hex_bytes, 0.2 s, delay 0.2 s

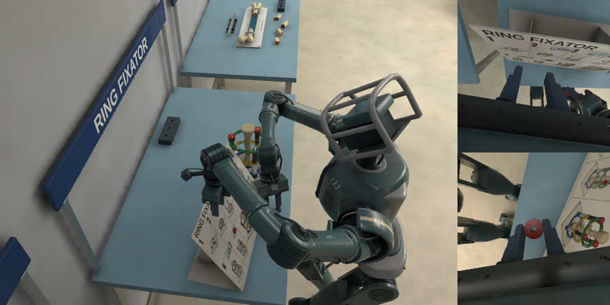R 122 1114 866, 11 94 -32, -94 -1 -33, 29. L -60 946 751, 0 100 0, 33 0 94, 36. Base. Camera 1245, -2 69 72, 100 3 0

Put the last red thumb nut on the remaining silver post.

66976C6658507F5746FF3800800800800800800ACA800800800
